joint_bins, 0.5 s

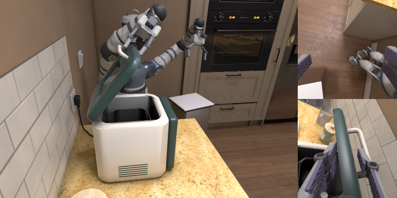R joints 162 26 62 53 -121 -115 24, 408 -454 437, 18 -87 -46, -69 -44 57, 38. L joints -19 117 -101 93 134 105 12, 315 271 254, 19 -39 -90, -56 -80 23, 120. Torso joints 426. Camera 857 -973 578, -54 73 -42, 80 60 1

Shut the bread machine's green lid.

117 120 90 192 146 129 143 81 127 128 128 128 128 128 128 255 128
